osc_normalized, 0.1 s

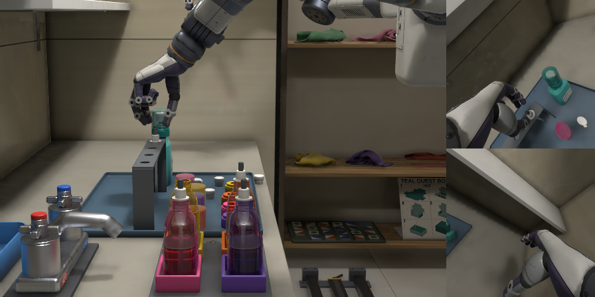R 569 -258 394, 0 0 -100, 100 0 0, 96, tips 15 -12 123, 21 106 124, 4 106 125, -13 107 122, -28 104 102. L 609 135 166, 5 -1 -100, -97 22 -5, 28, tips 15 -26 124, 24 -68 126, 6 -69 125, -10 -40 66, -22 -39 59. Base. Camera 244 1483 377, 16 -97 -19, -99 -17 0

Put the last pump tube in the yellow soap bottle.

[0.000, 0.000, 0.000, 0.000, 0.000, 0.000, -1.00, 0.000, 0.000, 0.000, 0.000, 0.000, 0.000, 0.000, 0.000, 0.000, 0.000, 0.000, 0.000, 0.000, 0.000, 0.000, 0.003, 0.001, -0.050, 0.000, 0.000, 0.000, 0.47, -0.003, -0.015, 0.000, -0.001, 0.020, 0.000, 0.000, 0.019, 0.001, 0.000, 0.000, 0.000, 0.000, 0.000, 0.000, 0.000, 0.000, 0.000]
